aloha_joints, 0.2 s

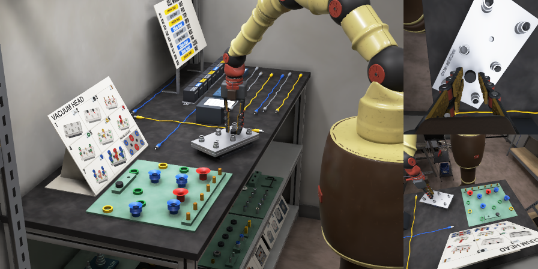R joints 55 50 27 60 0 42 -132, 437 -589 74, 0 0 -100, 97 -24 0, 32. Torso joints 414. Camera 510 1630 1006, 2 -92 -40, -100 -2 -1
[0.968, 0.881, 0.475, 1.049, 0.000, 0.729, -2.296, 0.24, 0.414]

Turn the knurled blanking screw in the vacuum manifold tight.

[0.967, 0.883, 0.474, 1.047, 0.000, 0.732, -2.342, 0.00, 0.414]
